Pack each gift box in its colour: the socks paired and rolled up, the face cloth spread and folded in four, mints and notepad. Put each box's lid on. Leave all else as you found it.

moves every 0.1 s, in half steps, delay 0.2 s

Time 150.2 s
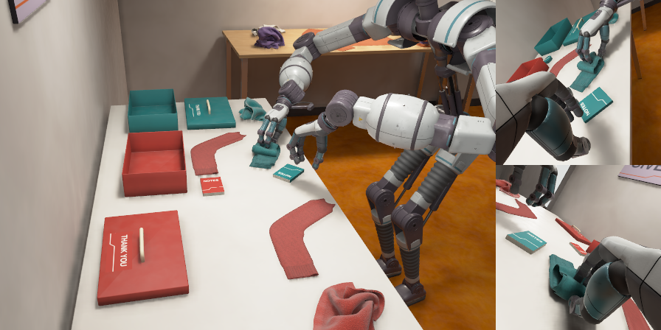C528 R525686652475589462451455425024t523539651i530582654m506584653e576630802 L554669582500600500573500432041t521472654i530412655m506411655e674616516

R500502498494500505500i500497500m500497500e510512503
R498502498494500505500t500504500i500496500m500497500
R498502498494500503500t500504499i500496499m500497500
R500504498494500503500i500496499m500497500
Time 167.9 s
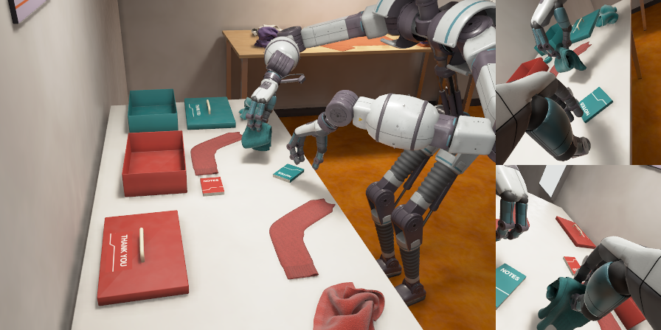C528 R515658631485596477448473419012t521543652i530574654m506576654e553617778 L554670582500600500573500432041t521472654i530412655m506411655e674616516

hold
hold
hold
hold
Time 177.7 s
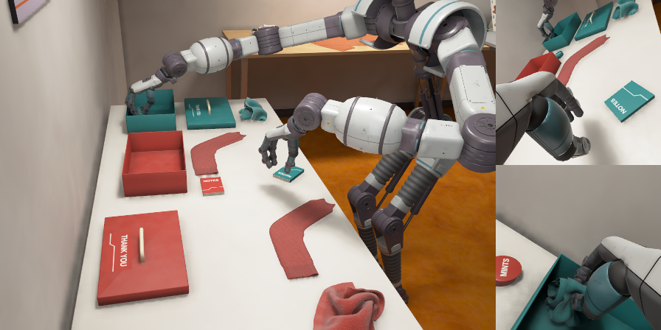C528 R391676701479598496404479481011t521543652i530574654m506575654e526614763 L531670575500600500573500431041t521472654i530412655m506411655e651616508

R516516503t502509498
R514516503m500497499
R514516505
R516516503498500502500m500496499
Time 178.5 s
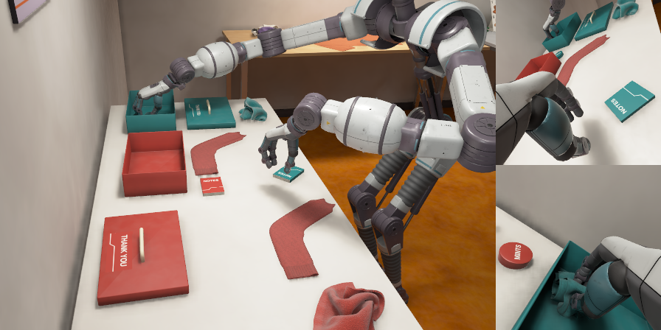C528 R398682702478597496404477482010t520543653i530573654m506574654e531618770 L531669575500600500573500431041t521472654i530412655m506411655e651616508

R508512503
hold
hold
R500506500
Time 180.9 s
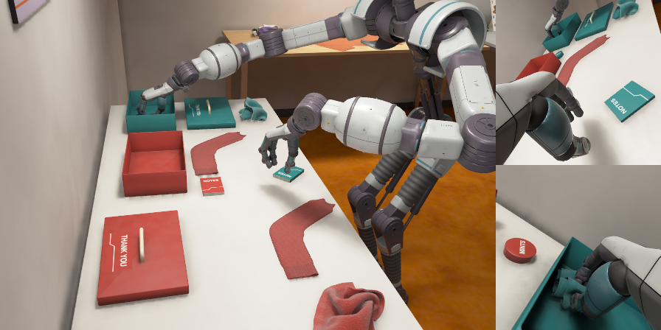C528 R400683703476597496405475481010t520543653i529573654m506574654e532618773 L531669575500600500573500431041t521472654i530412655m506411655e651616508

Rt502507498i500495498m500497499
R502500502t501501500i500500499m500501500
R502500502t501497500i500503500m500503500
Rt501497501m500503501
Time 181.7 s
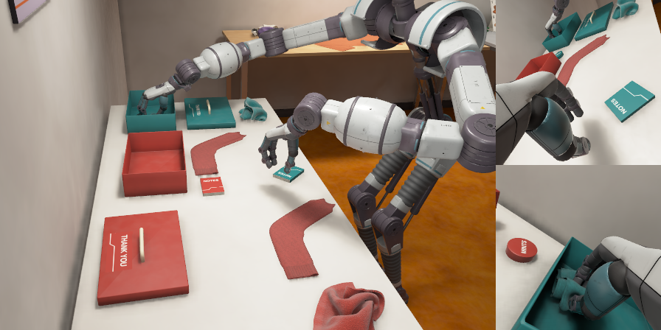C528 R402682703476597496405476481020t521538654i530578655m506578655e533618775 L531669575500600500573500431041t521472654i530412655m506411655e651616508

R502498502t500498500i500505501m501505501
R502496500i500504500m501504500
R500486498499500494500t500495500i500507500m501508500
R498474498501500488500t500498500i500500499m500504500
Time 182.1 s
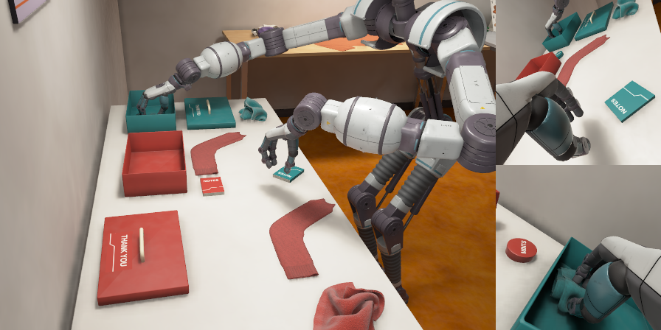C528 R402681703476597496405476481028t522535653i530583655m506583655e533617776 L531669575500600500573500431041t521472654i530412655m506411655e651616508

R496466498503500486500t500496500i500501500
R498468500503500486500
R498466500503500488500t500496500i500503500m499501500
R498466502503500488500
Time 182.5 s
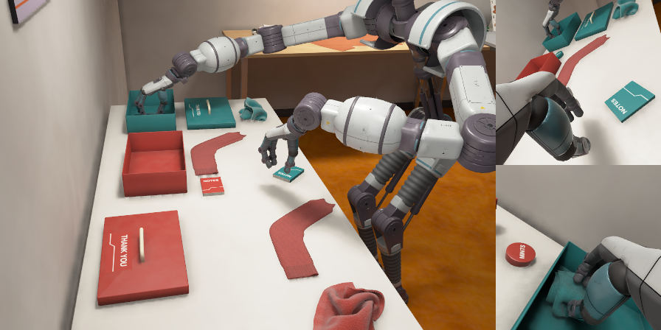C528 R402676703484599497403484481036t521531653i530586654m506588655e531614774 L531669575500600500573500431041t521472654i530412655m506411655e651616508

R498466504503500486500
R503466506505500484500e485470485
R503464506505500484500e485470485
R503464506503500486500e487474485
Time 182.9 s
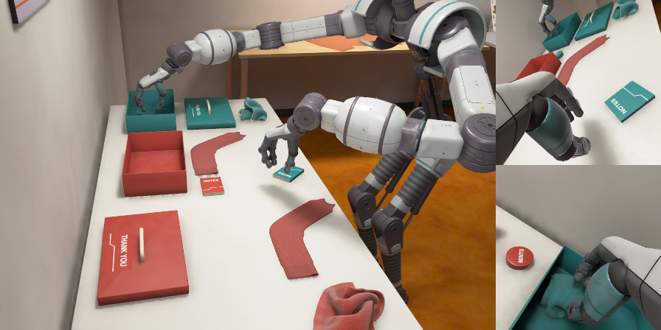C528 R402669704494600498402494481041t521528653i530588654m505589655e528610771 L531669575500600500573500431041t521472654i530412655m506411655e651616508

R503466508503500486500
R501466508503500486500
R502482504503500490500
hold
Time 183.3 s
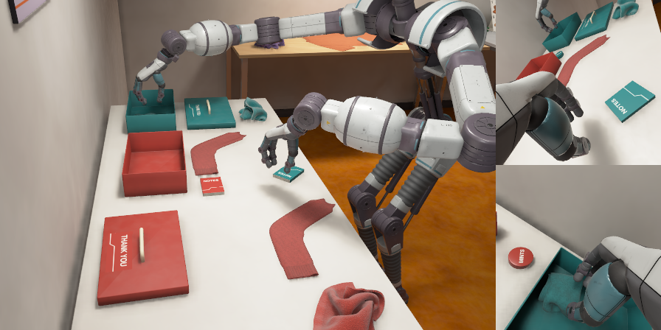C528 R404661705505600501402505481041t521528653i530589654m505589655e525604768 L531669575500600500573500431041t521472654i530412655m506411655e651616508

R500500500
hold
hold
hold
R522494494498496502500t500499500 L485498507500504500500
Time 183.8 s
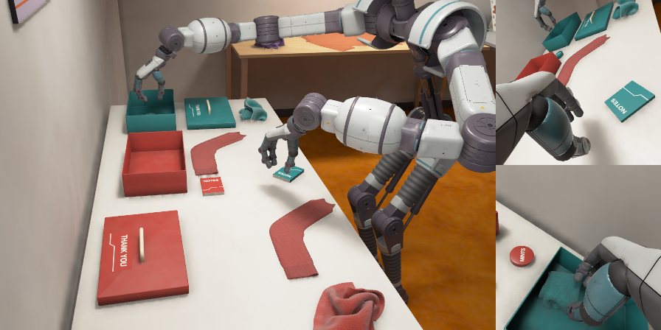C528 R404660706509600502402509481041t521528653i530589654m505589655e524602767 L531669575500600500573500431041t521472654i530412655m506411655e651616508

R543486490498490504500i500501500 L469494517500508500500
R553484489499488506500 L462492522500510500500
R553482489498488504500 L462492522500510500500
R553484487498488504500 L464494519500510500500
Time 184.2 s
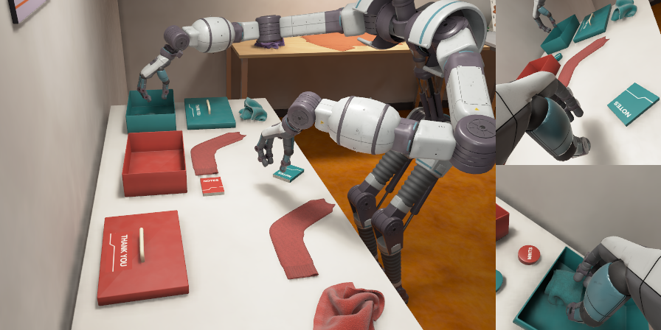C528 R410658704506600502403506477042t521527653i530589654m505589655e527602772 L527669577500600501570500429041t521472654i530412655m506411655e647617510

R553484485496488504500t500499500m500501500 L463494517498510500500
R553484485496488504500e522490542 L461494518498510500500
R551484487498488504500 L462494520500510500500
R553496485498488500500 L464494519500510500500
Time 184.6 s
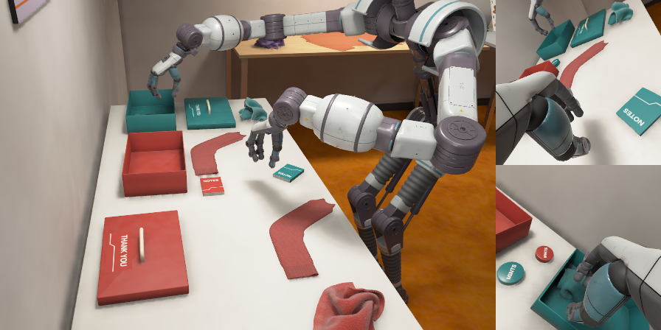C528 R423653700501600501406501467043t521526653i530589654m505589655e533602784 L517667582500600500564500423041t521472654i530412655m506411655e634620514

R555506483498490498500i500501500m500501500 L464492519500510500500
R554512481500490498500 L464494519500510500500
R554512481500488498500 L462494520500510502500
R554510481500488498500 L464494519498510502500
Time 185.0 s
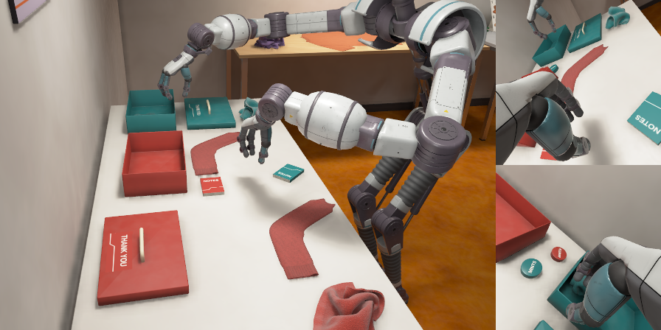C528 R433654698500600500408500460044t521526653i530590654m505590655e537602789 L511666585501600500558500419041t521472654i530412655m506411655e626622517

R555512483500490500500t500499500 L464494519498510500500
R555514483498490500500 L464494519500508500500
R554512481498490498500e514496519 L464494519500510500500e456494520
R554512481500490498500 L464494519500510500500
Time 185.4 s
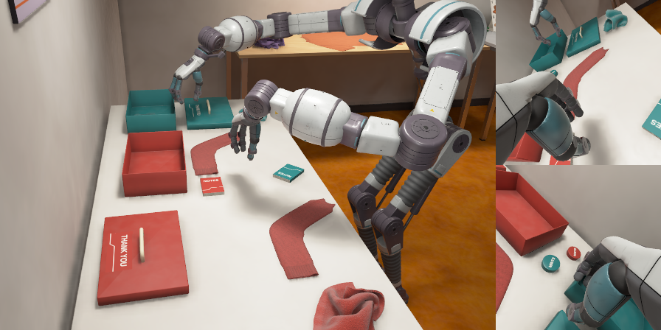C528 R445656693499600500412499453044t521526653i530590654m505591655e540603794 L502665590500600500552500414041t521472654i530412655m506411655e616623522

R554510481500490498500 L462494520500510500500
R554512481500488498500 L464506521500510500500
R554512481500488498500 L464514521500510502500
R554512481500490498500 L464518519500510502500
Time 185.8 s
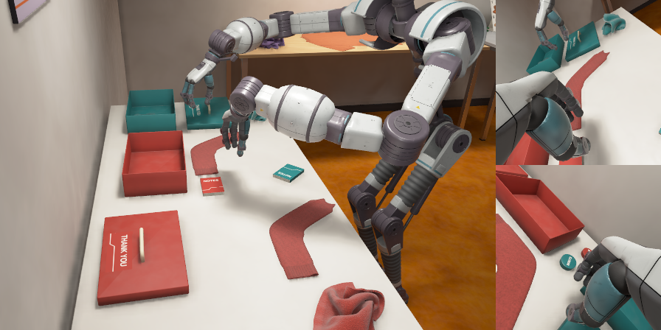C528 R457658689500600500416500446045t521526653i530590654m505591655e543602798 L494664594501600501545500411041t521472654i530412655m506411655e607622527

R552512481500490500500 L464520519500510500500
R549520485498492500500 L466520521500510500500
R543528490498492500500 L466520523500508502500
R539532490500492500500 L464520523500508502500
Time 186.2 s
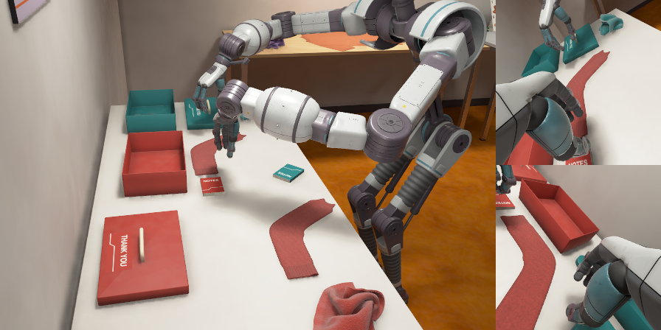C528 R468661685499600500420500440045t521526653i530590654m505591655e546603800 L487668598500600501538501407041t521472654i530412655m506411655e598624534

R537534491500494498500 L464520521500510500500
R537532491498494498500e509502507 L464520521500510500500
R537532493498494500500 L466520521498510502500
R539532490500494500500 L466518521498510502500
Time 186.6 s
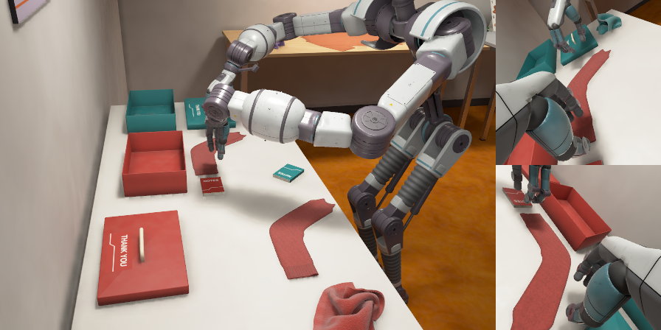C528 R477668683500600500423499436045t521526653i530590654m505591655e548606802 L479672603500600502531502405041t521472654i530412655m506411655e590625542

R541534490500494500500 L466518521500510500500
R537530489498492500500 L464518521500510500500
R535530491498494500500 L466518519500510502500
R522518496 L479512514
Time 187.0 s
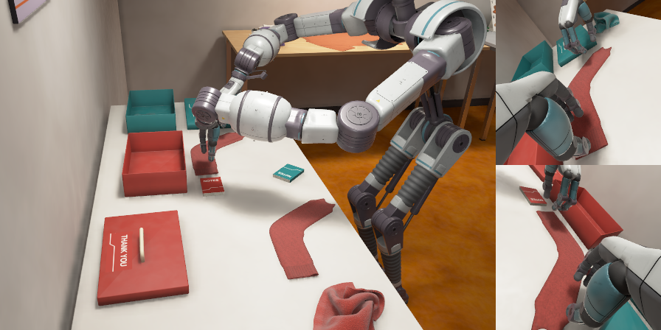C528 R486675681499600499426499432045t521526653i530590654m505591655e550607804 L471676608500600502523502403041t521472654i530412655m506411655e582625551

R510506497500498500500
R502498498
hold
R498502500 L500502498
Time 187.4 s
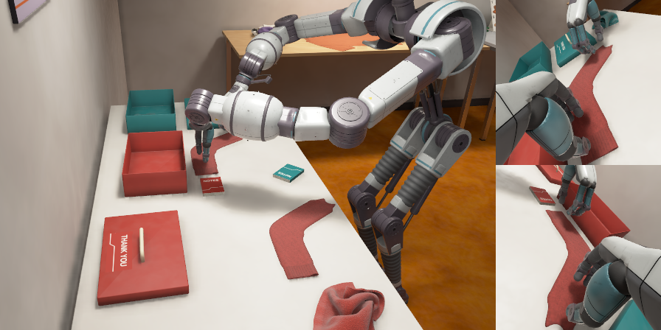C528 R489679680499600499428498430045t521526653i530590654m505591655e552609804 L468678611500600502520502402041t521472654i530412655m506411655e577625557

R498512502 L500514500
R500522504 L500526500e500504502
R502526502 L502532500
R502526502 L502530500
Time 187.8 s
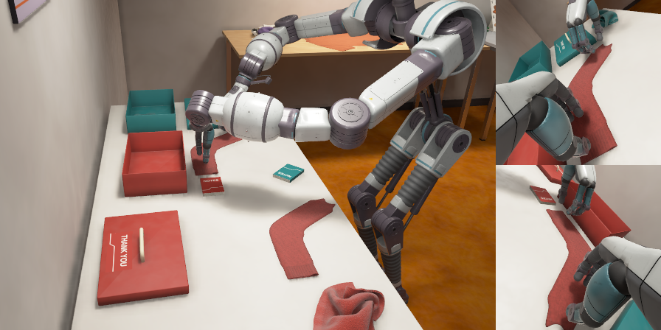C528 R489680680499600499428498430045t521526653i530590654m505591655e552609804 L468680610500600502520502402041t521472654i530412655m506411655e577625557

R502528502 L502534502
R500526504 L502530500
R500516502 L500516500
hold
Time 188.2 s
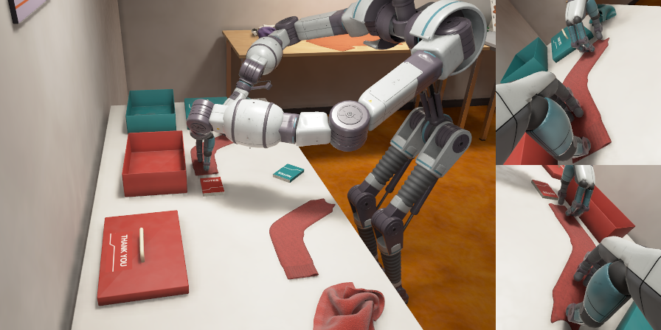C528 R490687680499600499428498430045t521526653i530590654m505591655e552612804 L468688610500600502520502402041t521472654i530412655m506411655e578628558

hold
hold
R500506502 L500506500
R498510500 L500512500
R500508500
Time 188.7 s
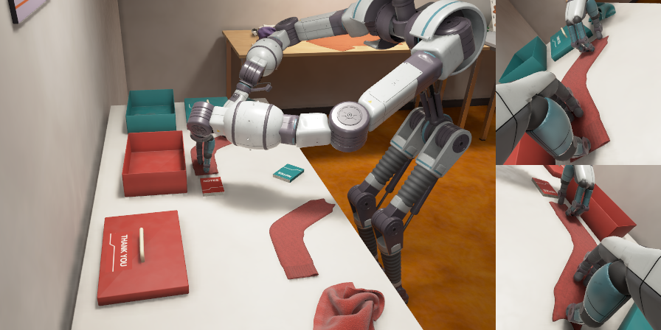C528 R490687681499600499428498430045t521526653i530590654m505591655e552612804 L468689610499600502520502402041t521472654i530412655m506411655e578628559

hold
Ri499501500
Rm501501500
Rt500501500i500499500m500498500 Lt501498500i500502500m500502500
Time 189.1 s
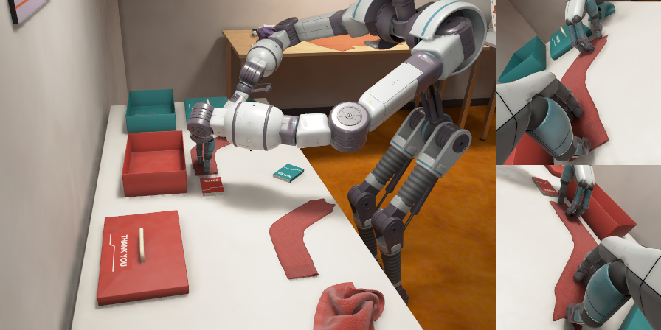C528 R490688681499600499428498430045t521525653i529591654m506591654e552612804 L468690610499600502520502402041t521473654i530412655m506411655e578629559

R498504498t501503500m500499500 L500504502t501496499
Rt501510498i500495499m500497499 L500504504t501491498i500505499m500502499
R496504496t501516497i500491498m500495498 L498504504t501486497i500508498m500504499
R496504496t501515497i500490498m500495499 L498502504t501484497i500510498m500505499
R496502496t501510498m500495499 L498502504
R496502498t501506499i500495500m500496500 L498500504t501492498i500506499m500504499
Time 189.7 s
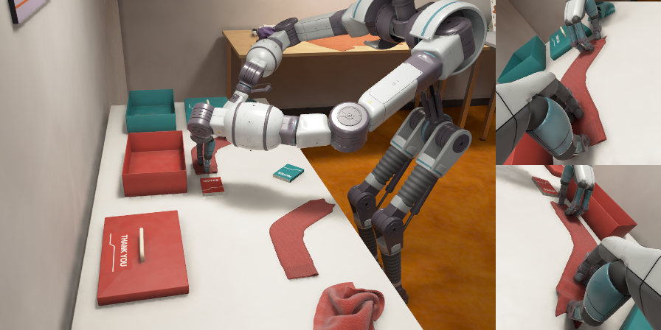C528 R489688680499600499428498430033t522534652i530586653m506587653e552613803 L468690611499600502520502402029t522465652i530417654m506414654e578629559

R498502498t500504500i500496500m500496500 L498500504t500495499i500505499m500504499
R498500498t500504500i500496500m500496500 L498500504t500496499m500504499
R496502496t500504499i500495499m500496500 L500500504t500497500i500503500m500503500
R496502496t500505499i500495499m500496500 L500500504t500497500i500503500m500503500
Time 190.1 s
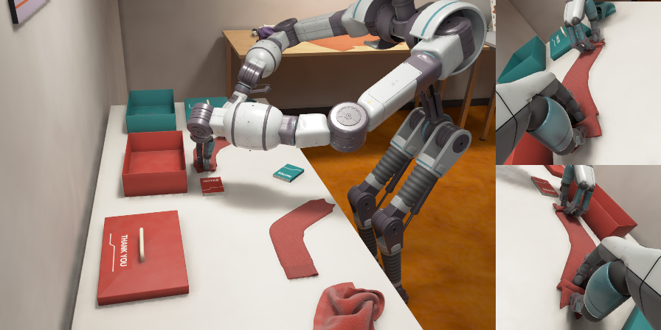C528 R488688679499600499428498430015t523544650i530578653m506582653e552613802 L468690612499600502520502402010t523452649i530426652m506419653e577629560

R496502496m500497500 L498500504t500497500m500503500
Rt500503500i500497500m500497500 L498500504t500497500i500503500m500503500
R498500496t500503500i500497500 L498500504t500496499i500504499m500503500
R498500496t500503500i500497500m500498500 L500502504t500496499m500503500
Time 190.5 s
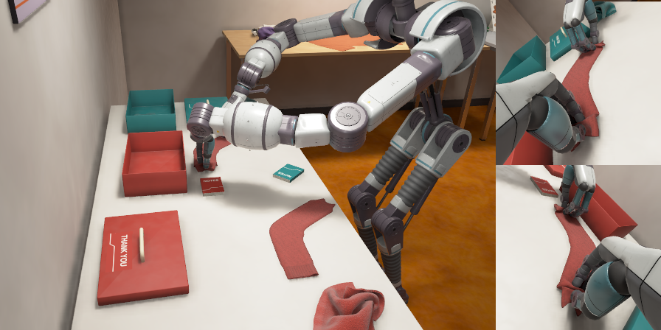C528 R488689679499600499428498430005t523549649i530573652m506577652e551613802 L468690613499600502520502402003t523449649i530429652m506423653e577629560

R496502496t500504499i500497499m500497500 L500502504t500495499i499505499m500503500
R496502496t500504499i500496499m500497500 L498502502
R496500496t500505499 L498500504t500494499i500506499m500502500
Rm500498500e496494498 Lm500502499
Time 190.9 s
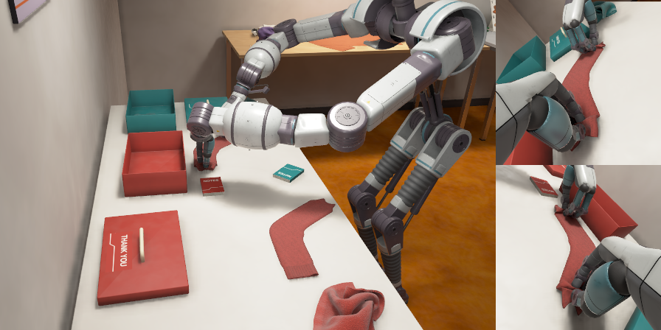C528 R487689678499600499428498430001t523551650i530571652m506574652e550614801 L468690614499600502520502402000t523448650i530429653m506427653e577629561

Ri500495499 L500502502t500493498i500507498m500503500
Rt500506498m500498500 Lt500492498i499508498
Lm500502500
Ri499494499m500498500 Lt501491497i500509497m500502499
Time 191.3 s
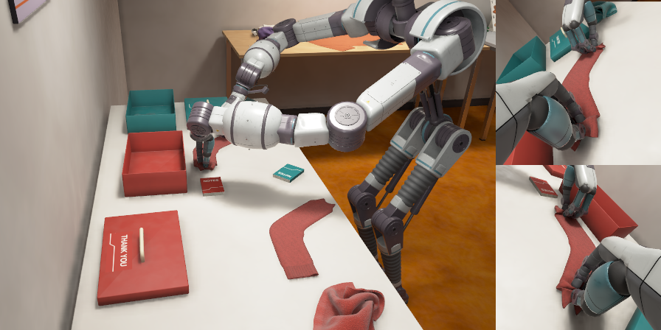C528 R487688678499600499428498430000t523551650i530571653m506571652e550613801 L468690614499600502520502402000t522448651i530430654m506429653e577629561

Rt500507498 L498502500m500503500
Lt501490497i500510497
Rt501508498i500493498m500498500 Lm500502500
Lm500502499
Rt501509497m500497499 Lt501489496i500511496
Ri500492497 Lm500502499
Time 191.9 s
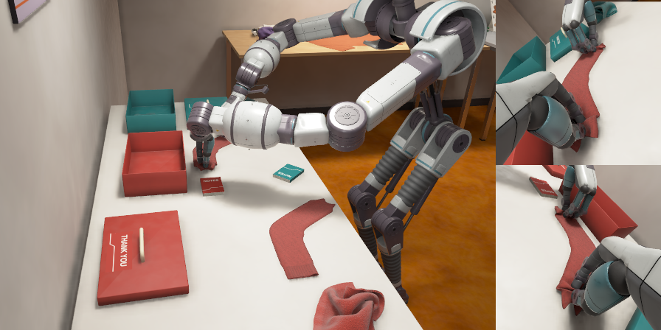C528 R487688678499600499428498430000t522551651i530570654m506569653e550613801 L467690614499600502520502402000t522448652i530430655m506432653e576629561

hold
R498502500 L500500500i499511496
R498490500 L500490500
R500478500 L500478500
R500470498 L500468500
R500468498 L500468500
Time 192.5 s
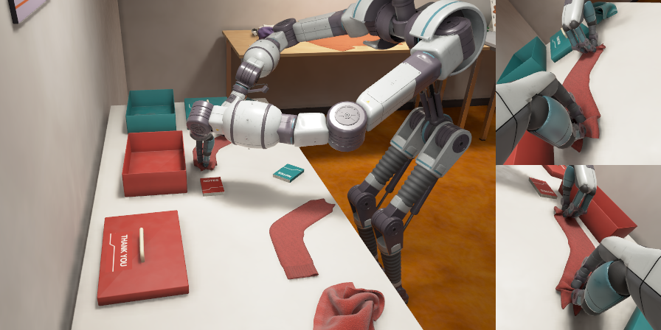C528 R486687678499600499428498430000t522551651i530570654m506568652e550613801 L467689614500600502520502402000t523448652i530430654m506433653e577629561

R500468500 L500468500e495482490
R500472500 L500472500e495482490
R500482500 L500482500
hold
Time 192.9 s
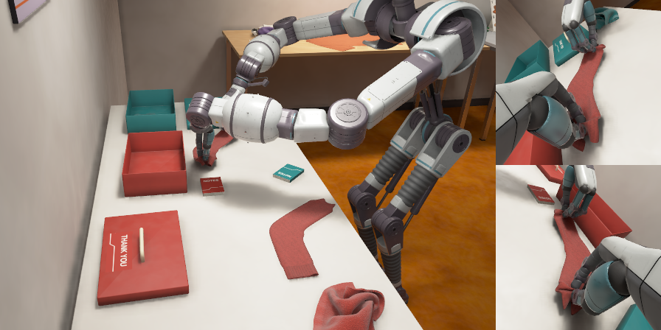C528 R486680678499600499428498430000t522552651i530570654m506567652e550611801 L467682614499600502520502402000t523448652i530430654m506433653e576626559

hold
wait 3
L498500502
hold
hold
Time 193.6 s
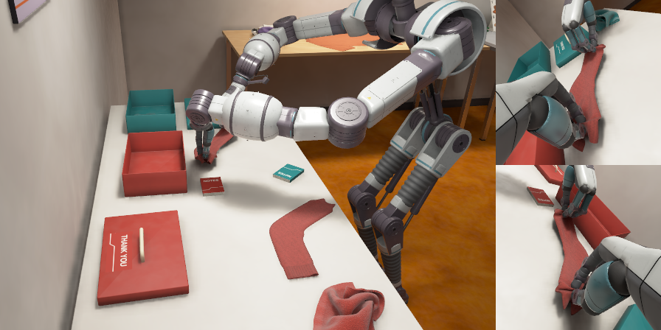C528 R486679678499600499428498430000t522552651i530570654m506567652e549610802 L468680614499600502520502402000t523448652i530430654m506433653e576625558

hold
hold
R502478496 L502476496
R501454494 L503454494
R501440494 L503442492
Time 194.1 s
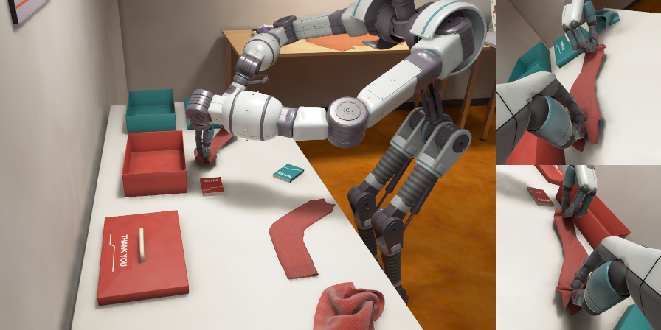C528 R486679678499600499428498430000t522552651i530570654m506567652e549610802 L467680614499600502520502402000t523448652i530430654m506433653e576625558

R503444494 L505446491
R503446494e492478499 L503446492
R501446490e490478497 L501448492
R496456480e485490489 L498456482
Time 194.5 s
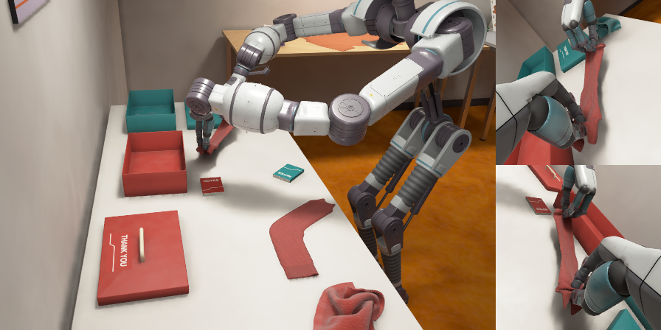C528 R487668676499600499428498430000t522552651i530570654m506567652e549607802 L468669613499600502520502402000t523448652i530430654m506433653e576621555

R495468470e478498478 L497466472
R495472466 L495474466
R495470464 L493472465
R497472466 L495472464
